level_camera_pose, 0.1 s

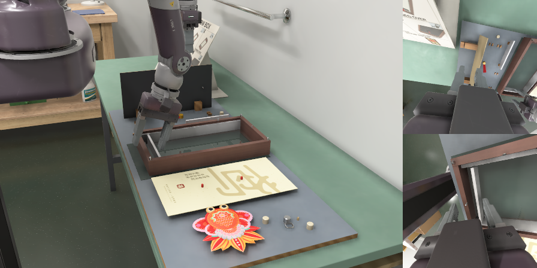R -134 460 901, -32 94 -12, 89 34 31, 60. L -46 305 1274, 1 100 1, 33 0 -94, 26. Base. Camera 524, 0 44 90, 100 0 0
R466615475468594488589534531060 L488576568501600501533500406026 B500500500

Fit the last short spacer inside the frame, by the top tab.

R465619475468594488589534531060 L489576568501600500533500406026
